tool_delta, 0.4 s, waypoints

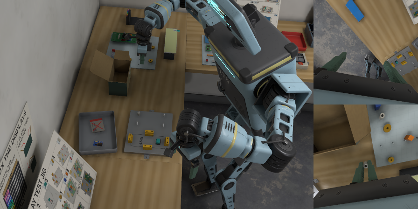R -13 1339 1654, -1 100 1, 8 -1 100, 12. L 144 1124 831, 0 100 0, -53 0 85, 110. Base. Camera 1430, 3 71 70, 100 -5 0

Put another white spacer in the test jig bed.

R469358499500500500488 L500500500 B500500500
